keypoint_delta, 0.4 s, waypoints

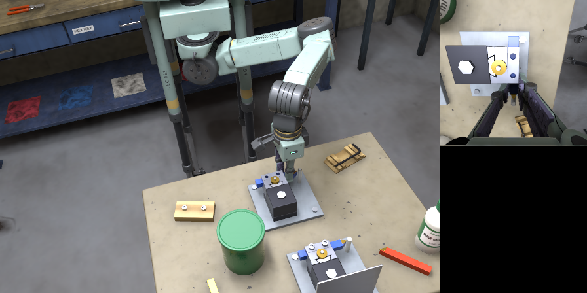R 80 838 684, 0 100 0, -23 0 97, 15. Base. Camera 903, -8 72 68, 99 11 0

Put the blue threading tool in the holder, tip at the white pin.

R499500500505500489499500511 B500500500
